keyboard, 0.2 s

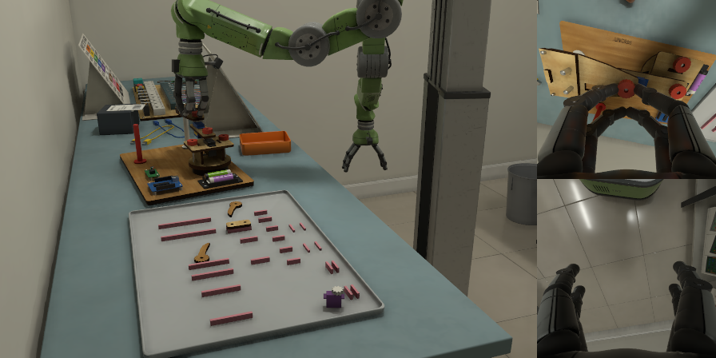R 339 716 1962, 0 100 0, -100 0 -6, 126, tips 18 -74 147, 18 74 147, -18 74 147, -18 -74 147. L -214 344 1396, -8 100 -5, 54 0 -84, 18, tips 19 16 146, 18 -18 146, -18 -6 143, -18 6 143. Base. Camera 1314, -1 36 93, 100 3 0

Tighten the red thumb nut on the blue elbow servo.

L> a3 w7 e25 x15 middle 0 -1 1 ring 0 1 1
